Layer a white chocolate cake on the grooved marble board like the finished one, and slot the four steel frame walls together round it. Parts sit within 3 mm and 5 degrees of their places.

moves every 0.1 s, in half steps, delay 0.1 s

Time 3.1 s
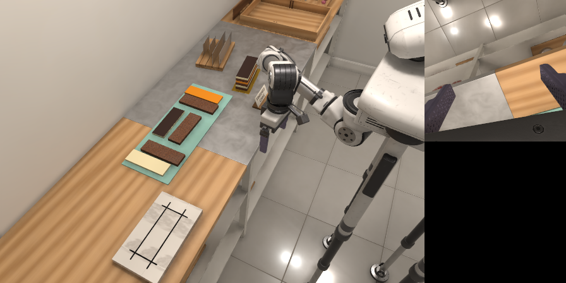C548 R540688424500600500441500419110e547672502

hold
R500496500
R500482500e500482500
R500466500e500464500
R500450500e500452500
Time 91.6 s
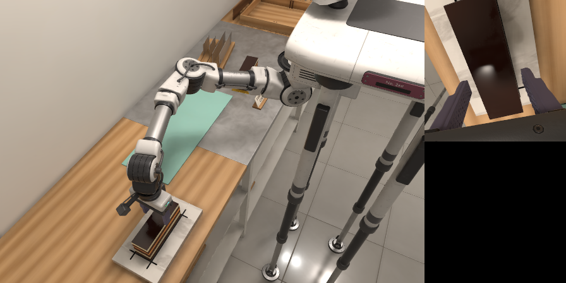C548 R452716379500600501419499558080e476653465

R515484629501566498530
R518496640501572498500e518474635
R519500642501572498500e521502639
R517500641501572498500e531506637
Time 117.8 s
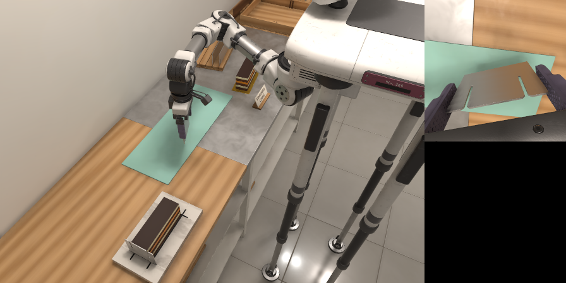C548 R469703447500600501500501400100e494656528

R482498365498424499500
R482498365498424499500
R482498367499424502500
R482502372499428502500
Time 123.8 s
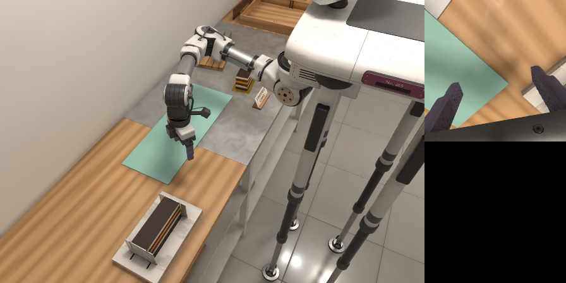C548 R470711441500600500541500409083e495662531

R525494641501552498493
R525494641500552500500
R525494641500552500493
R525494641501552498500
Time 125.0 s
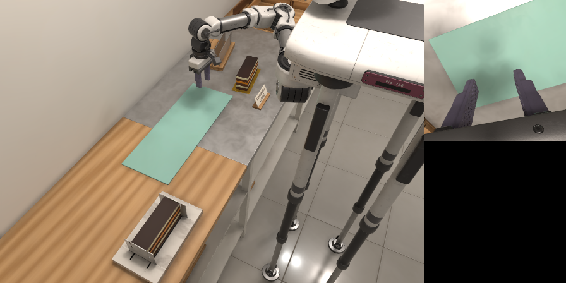C548 R485708526501600500437500422041e569663562

R523502640502552501493
R523502640503552499500
R523502640503550499495
R523502640503550499500
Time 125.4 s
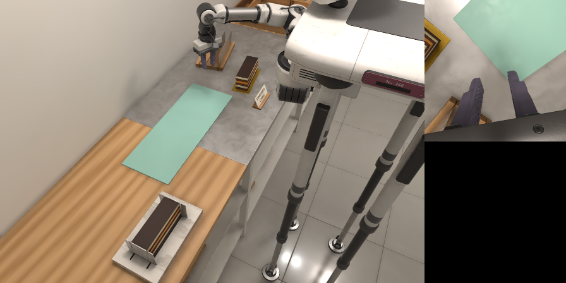C548 R491709555501600499413500450028e580664561

R523504640502552501500
R521502639502552501500
R520502641500552500500
R520502641503552499500
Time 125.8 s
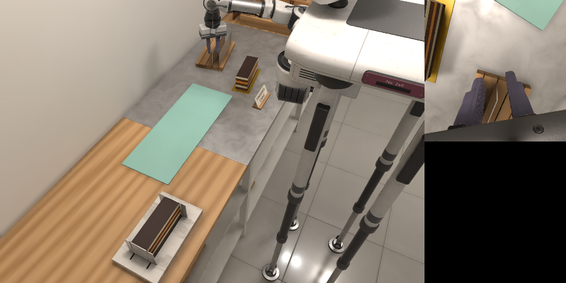C548 R496710583501600499401500484028e581664560

R519502638503550499500
R517502625502546501500
R514500608502540501500
R509502579503530499500
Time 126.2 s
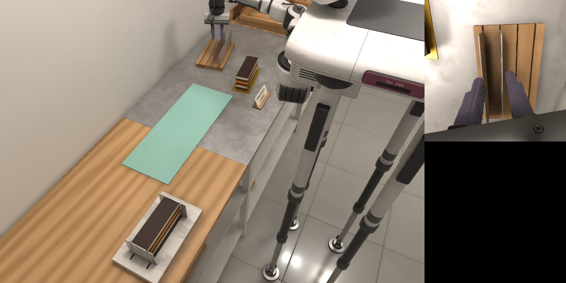C548 R501710610501600499402501518028e574664562

R503500551503518499500
R499500524502508501500
hold
hold
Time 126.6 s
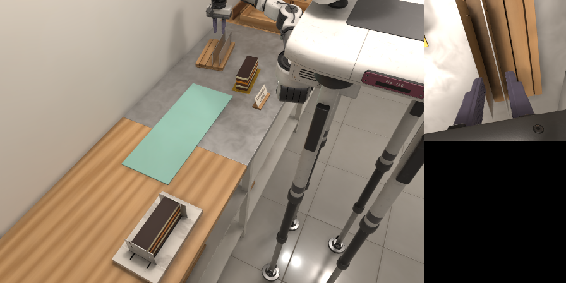C548 R502711619501600499405501530028e570664562

hold
hold
R497510501
R497522501
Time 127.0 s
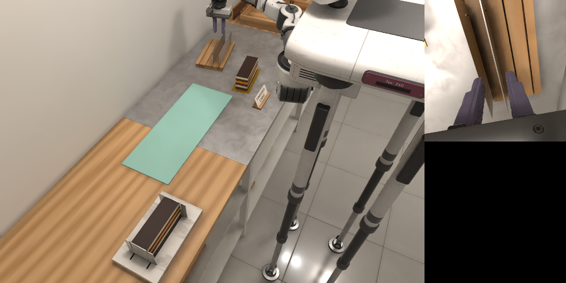C548 R502711619501600500405501530028e570664562

R497534501
R500538500
R500540500
R499538502
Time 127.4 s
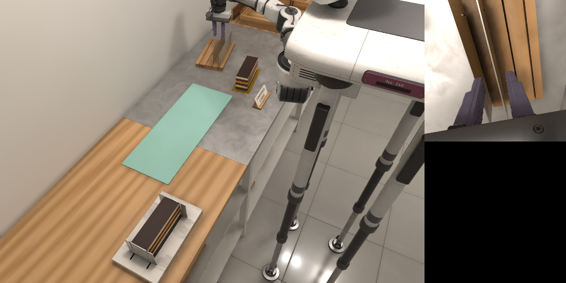C548 R502718619501600499405501530028e571668562

R499534502
R498528499
R498516499
hold
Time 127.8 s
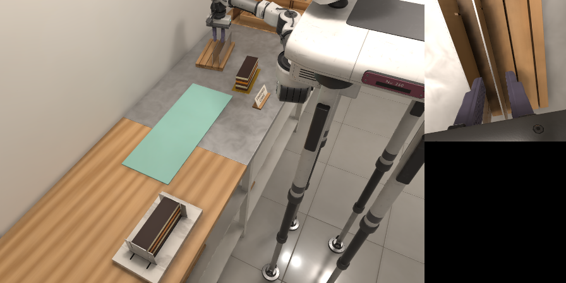C548 R502724619501600499405501530028e571670563

hold
R500500500500500500472
hold
hold
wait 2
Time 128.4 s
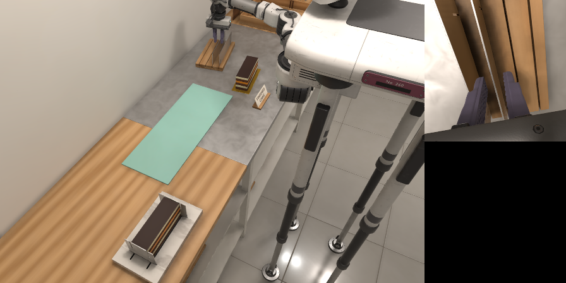C548 R502724619501600500405501530002e571671563

hold
hold
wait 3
R500482500
R500462500
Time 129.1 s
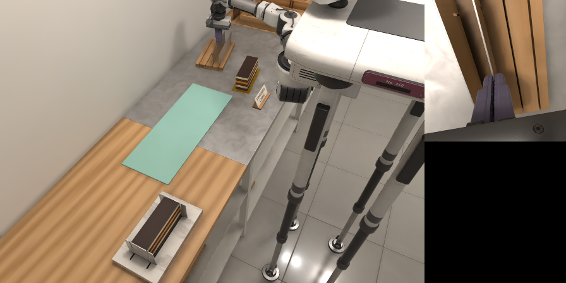C548 R502724619501600499405501530002e571670563

R500428500
R500402496
R497382483
R491384464
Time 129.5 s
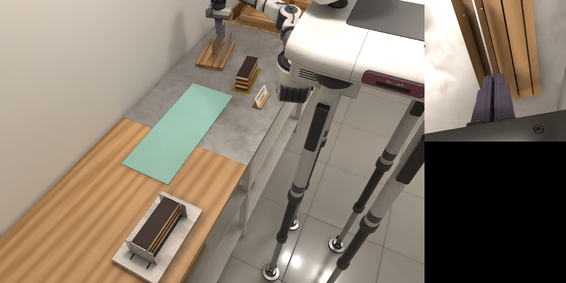C548 R501706618501600499405501530002e570661562

R482416426501502498500
R474454388
R472484366500504500500
R471494364
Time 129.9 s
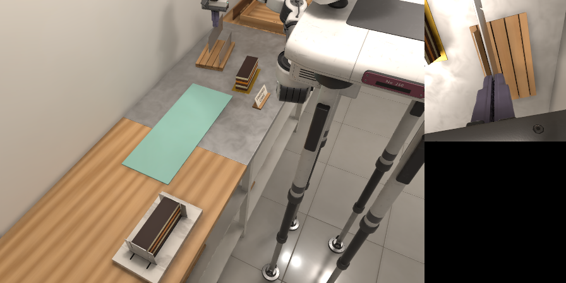C548 R497694599501600501405501531002e575654559

R469500363497504501500
R467502362
R469502363498502499500
R469500363500502500500
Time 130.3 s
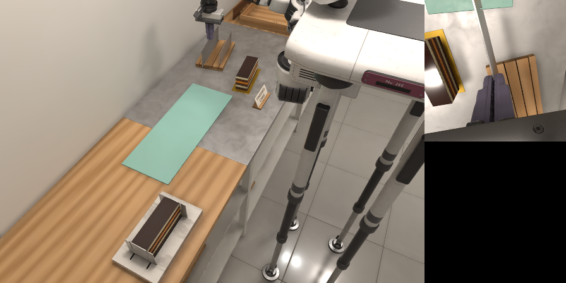C548 R489694568501600500406501533002e577652559

R469500363500504500500
R469500363
R469502363497504501500
R467500362
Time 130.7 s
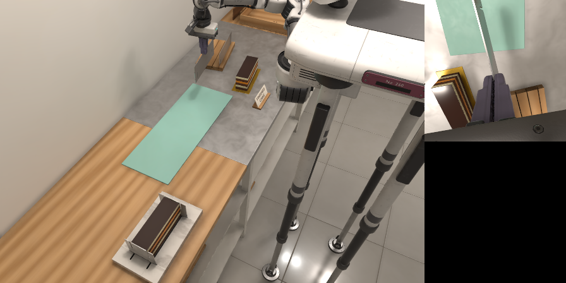C548 R483694540500600500407500536002e571649558

R467500362
R467500362500502500500
R468500360500504500500
R468498360e398498488
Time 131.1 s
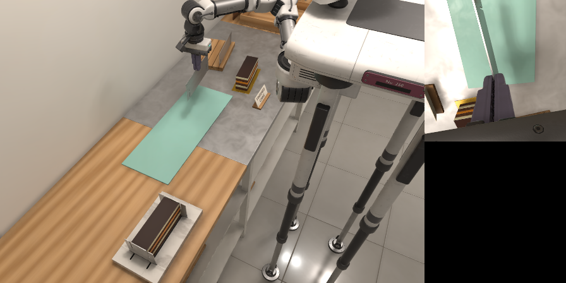C548 R477694516501600501407500537002e557643556

R469498363500504500500e391506485
R468500365e384500472
R468500365e378502462
R469498363499502502500e380502454
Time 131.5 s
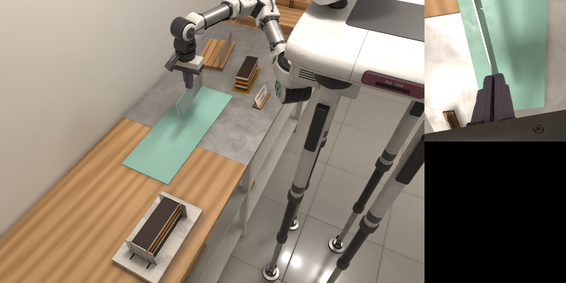C548 R470694489501600501408500539002e533643551

R468498365497504501500e382502442
R468498365e381508430
R469498363500502500500e386504419
R468498365500502500500
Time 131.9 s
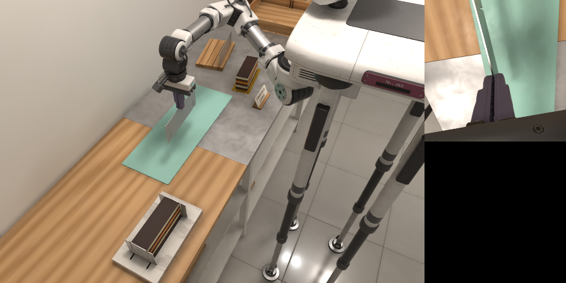C548 R464694461501600501409500541002e509644537

R470498366499504502500e402504402
R470498366e407516396
R468498365499502502500e418510388
R468498365500502500500
